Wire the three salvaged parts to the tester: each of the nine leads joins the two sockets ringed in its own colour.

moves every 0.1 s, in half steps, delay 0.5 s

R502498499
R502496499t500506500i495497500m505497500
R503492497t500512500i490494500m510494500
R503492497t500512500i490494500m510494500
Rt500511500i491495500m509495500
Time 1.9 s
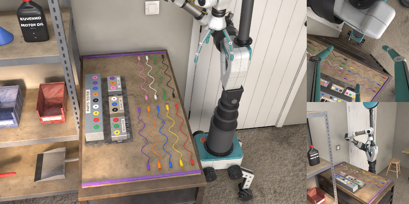C544 R572730565500600500510500400175t500404700i583548700m417548700e522684634

Rt500511500i490495500m510495500
Rt500511500i490495500m510495500
Rt500511500i491495500m509495500
Rt500511500i491494500m509494500
Rt500511500i491494500m509494500
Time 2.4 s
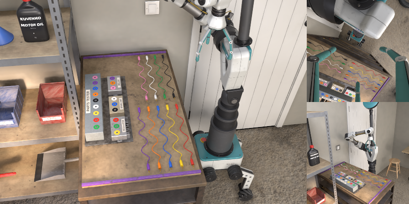C544 R572729565500600500510500400155t500416700i573542700m427542700e522684634

Rt500511500i490494500m510494500
R505498497t500511500i490495500m510494500
R506498495t500511500i490494500m510494500
Rt500511500i490494500m510494500
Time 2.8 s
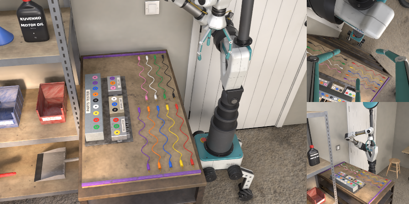C544 R572729565500600500510500400128t500431700i561536700m439536700e522684634

Rt500512500i490494500m510494500
Rt500512500i490494500m510494500
R502498499t500512500i490494500m511494500
Rt500512500i489494500m511494500
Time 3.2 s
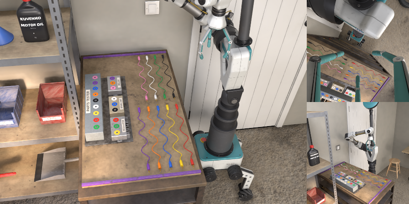C544 R572729565500600500510500400099t500445700i549528700m451528700e522684633

Rt500513500i489494500m511494500
Rt500513500i489494500m511494500
Rt500513500i489494500m511494500
Rt500506500i490494500m510494500
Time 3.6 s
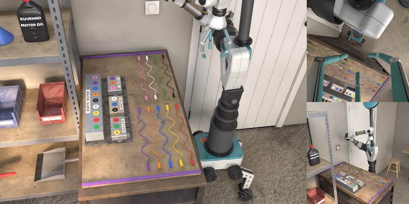C544 R572729565500600500510500400069t500460700i536521700m464521700e522684633

Rt500504500i495497500m505497500 B500506501
Rt500503499i497498499m503498499 B499516502
Rt500501500i499499500m501499500 B497529503
B496541504
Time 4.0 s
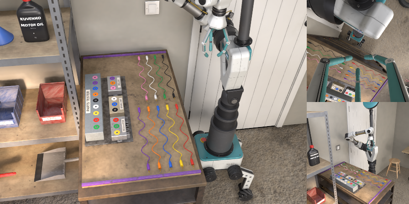C544 R572729565500600500510500400038t500477700i523513700m477513700e522684633

B496551505
B496558506
B495562507
B494564507
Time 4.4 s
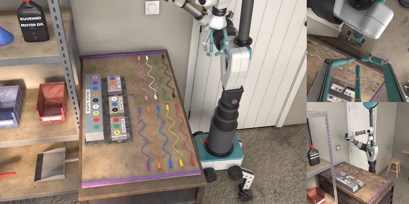C544 R572728563501600499510499401022t500483699i515509699m485509699e524684626

B494563507
B495560507
B496555507
B496548506
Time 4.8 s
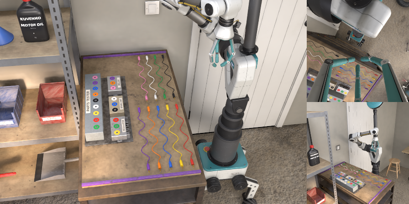C544 R577729537500600500512500401021t500483700i515508700m485508700e528683599

B497539504
B498528503
B499516502
hold
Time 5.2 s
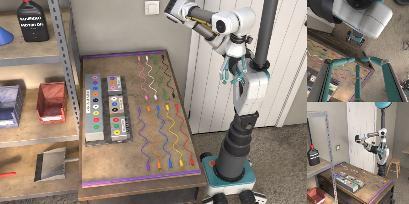C544 R584729509500600500514500401021t500483700i515508700m485508700e532684573

hold
hold
hold
hold
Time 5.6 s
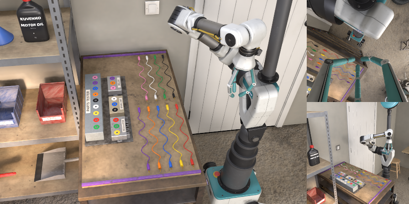C544 R587729493500600501515501401021t500483700i515508700m485508700e534684561

hold
hold
hold
hold
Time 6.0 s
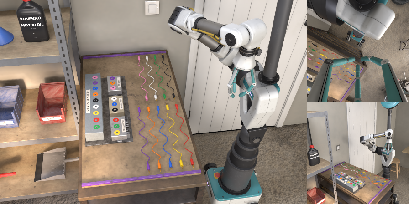C544 R587728496500600500515500401021t500483700i515508700m485508700e534684561

hold
R503496499
R505490498e490510488
R505480498e485514476
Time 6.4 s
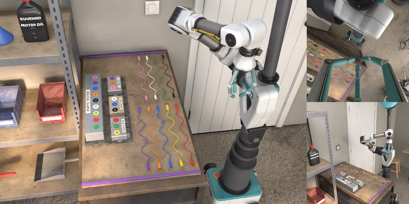C544 R587729494500600500515500401021t500483700i515508700m485508700e534684560

R505470498e486510469
R505460498e489500471
R504450499e492490474
R505440498e496480475
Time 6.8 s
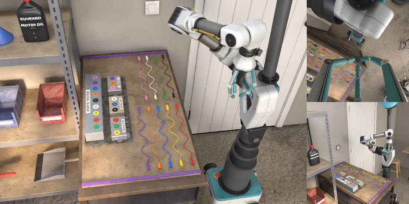C544 R587728495500600500515500401021t500483700i515508700m485508700e534684559

R503430497e500474477
R501434496e502470482
R503444499e500470487
R503448499e500464494
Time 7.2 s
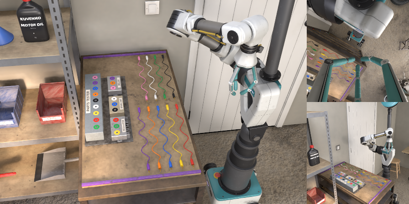C544 R588723495500600500515500401021t500483700i515508700m485508700e532684554

R503446499e501458498
R501444498e504452501
R501444498e503450503
R501444498e504448506
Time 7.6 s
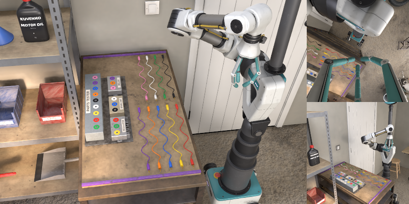C544 R588712494500600500515500401021t500483700i515508700m485508700e532679551

R501446496e502450505
R503446497e502448505
R503444497e502448505
R503446497e502448505
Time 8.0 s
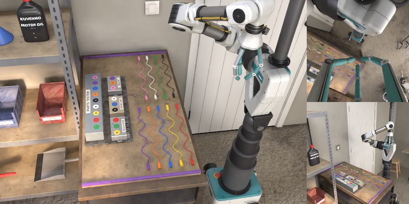C544 R588703495500600500515500401021t500483700i515508700m485508700e533671550

R501450498e501452504
R501450498e499452504
R501446498e499448504
R503442497e501446504
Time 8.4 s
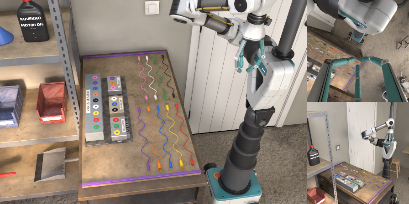C544 R587693495500600500515500401021t500483700i515508700m485508700e534662551

R503446497e499450504
R503446497e499450502
R503446497e499450504
R503446497e499450504
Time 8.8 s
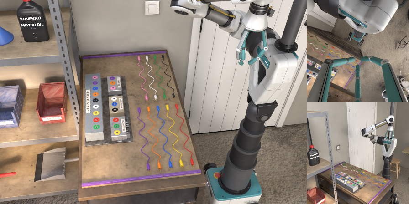C544 R587684495500600500515500401021t500483700i515508700m485508700e534653551

R505448498e499450504
R503452497e497452503
R503460499e494456504
R503470499e494468504
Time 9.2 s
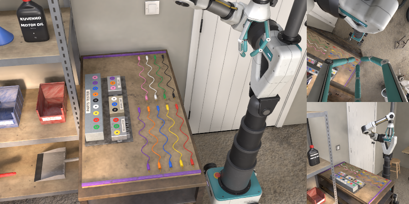C544 R587675495500600500515500401021t500483700i515508700m485508700e534644552

R503480499e497480503
hold
hold
hold
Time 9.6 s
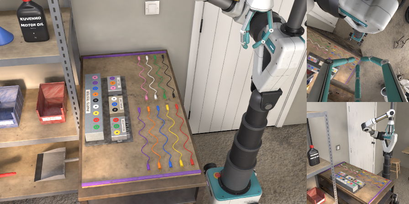C544 R587666494500600500515500401021t500483700i515508700m485508700e534635552

hold
hold
R504500495499500497500
R505502493498502495500
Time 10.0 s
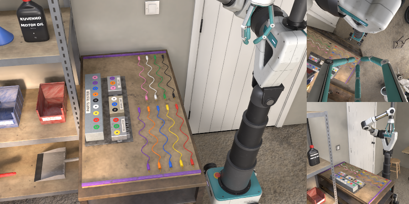C544 R587664495500600500515500401021t500483700i515508700m485508700e534632552

R503506491495504492500e491510518
R504510489493506491500e489510526
R505514485490508488500e486514531
R506516483487510483500e483522534
R506516479486510480500e481526540
R504518476483512477500e479532546
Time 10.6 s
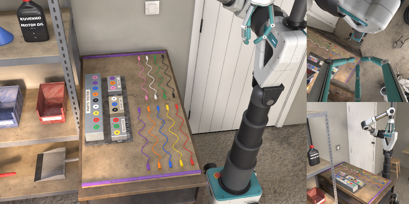C544 R587664494502600499515499401021t500483700i515508700m485508700e533633553

R505518474482514474500e477536551
R504520472479518469500e477542558
R503518469478520466500e477546562
R500518466477522464500e478550571
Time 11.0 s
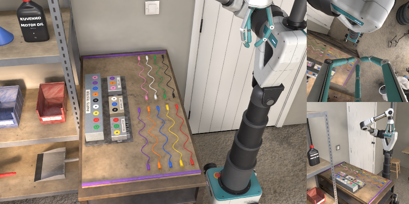C544 R588666491510599493510492401021t500483700i515508700m485508700e531636558

R498514463475524463500e482552574
R495512462472528460500e485556582
R488508462471530457500e487562587
R482506462470532455500e492568593
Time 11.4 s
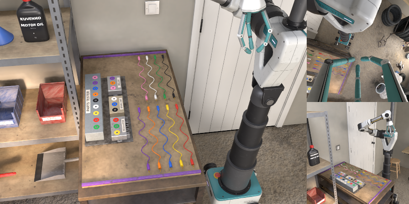C544 R590670486524595480498480402021t500483700i515508700m485508700e527642567

R473502463471536451500e497570595
R464500464469540450500e505572598
R455496466468544448500e512576602
R443496471468548448500e518578609
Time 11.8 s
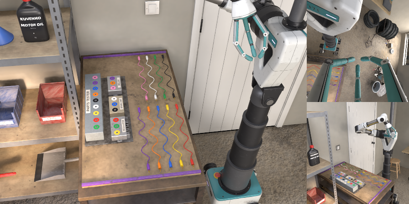C544 R590672479540583462478468408021t500483700i515508700m485508700e524651580

R428498476467552445500e529578608
R414500486467554443500e534576610
R400504495467558443500e545574610
R385508507470564442500e553574605
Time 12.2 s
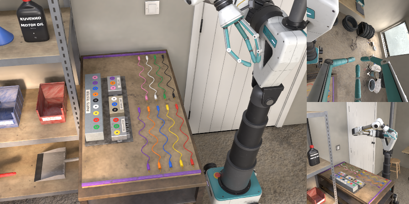C544 R585671472550561439449464422021t500483700i515508700m485508700e524662596

R373516515471566438500e559570600
R367526522473568435500
R360540521474568427500
R356558522474570420500
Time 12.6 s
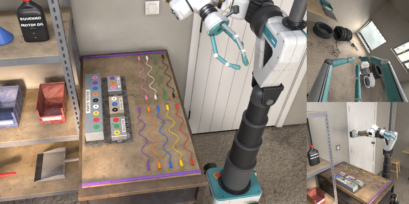C544 R572669467543531416419473448021t500483700i515508700m485508700e530675614

R353580525474570414500
R355608536477570411500e539588523
R362638552480572410500e541590517
R374668571485576412500e544586518
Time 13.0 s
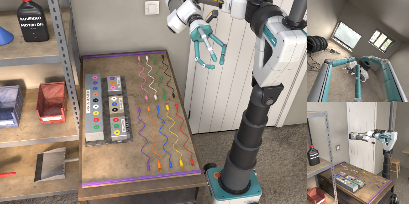C544 R547670469514505401401502487021t500483700i515508700m485508700e539686628

R391694590490580411500e545578516
R403714607491584407500e541568511
R406724613487586395500e524550498
R406704600478586390500e497522484
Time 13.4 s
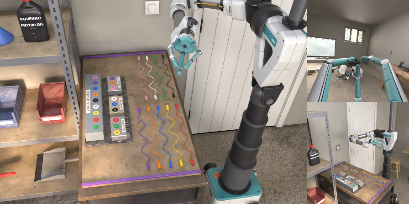C544 R519684474472494404417552521021t500483700i515508700m485508700e545700632

R407664575469582393500e470492472
R412622555465580404500e452470461
R423592542463578414500e447458459
R436574541467578422500e447448459
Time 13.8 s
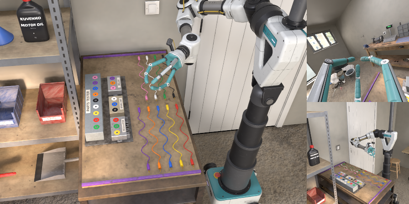C544 R497719492434515426472586543021t500483700i515508700m485508700e551712634

R449564541468580429500e450446461
R461552543473582435500e453442459
R473544545477584441500e459444462
R486534544479584446500e462442463
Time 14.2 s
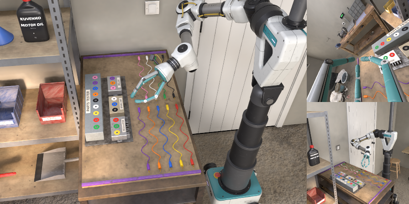C544 R480750507426550455545587522021t500483700i515508700m485508700e545710628

R498524542484582451500e466444464
R506516541487580455500e470442466
R512506536489580460500e473444464
R517498534492578463500e476442468
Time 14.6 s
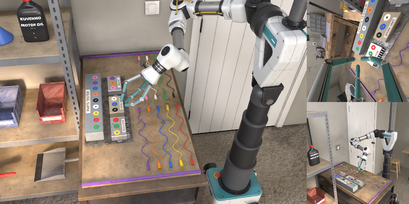C544 R471763516436573477576560477021t500483700i515508700m485508700e536701620

R525492530497574467500e479446469
R528484527500570470500e483450470
R532478524501566475500e485452471
R531476520502562477500e486450474
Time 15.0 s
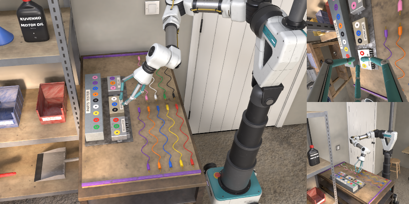C544 R471769525453588496569534436021t500483700i515508700m485508700e531691614

R534476517503556480500e487452476
R533472514504552482500
R532468512505546485500
R531472507507542486500e495468483
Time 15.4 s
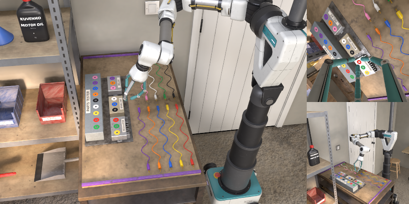C544 R476768532472595511540522411021t500483700i515508700m485508700e528682609

R528474506507536488500e496462482
R524474504506532489500e497462484
R523478502505526491500
R519480501505522493500
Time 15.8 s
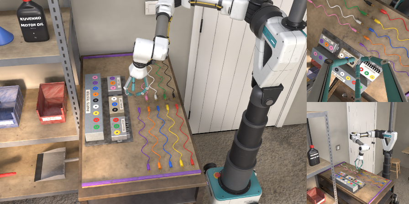C544 R482764536488597519510520403021t500483700i515508700m485508700e526675605

R515484501504516495500
R511490500503512497500
R507492498
hold
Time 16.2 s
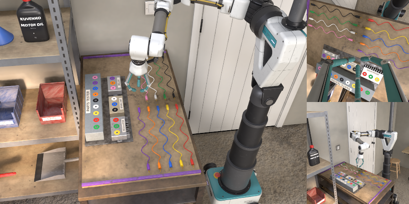C544 R488760538500597524491524403021t500483700i515508700m485508700e525669602

hold
hold
R501524496500494500500e499506497
R500554494500486500500
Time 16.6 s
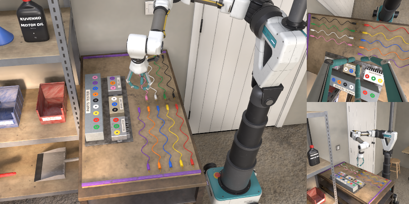C544 R490758538505597525482526405021t500483700i515508700m485508700e525668601

R499592491500474500500
R498614489500462500500
R498624489497456501500
R498622489499458502500e498562489
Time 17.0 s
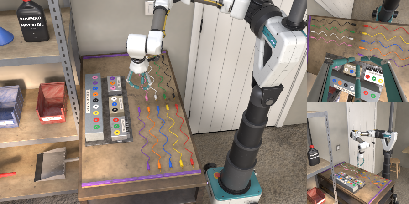C544 R490758538505597526482526405021t500483700i515508700m485508700e525668601

R500604489499468502500e498552487
R499580491499478502500e498540482
R500548494
hold
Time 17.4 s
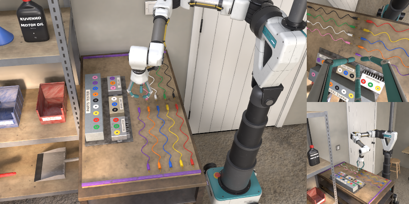C544 R489776537500597526501526403021t500483700i515508700m485508700e524677598

hold
R504500499500500500500
R503498499
R503498499
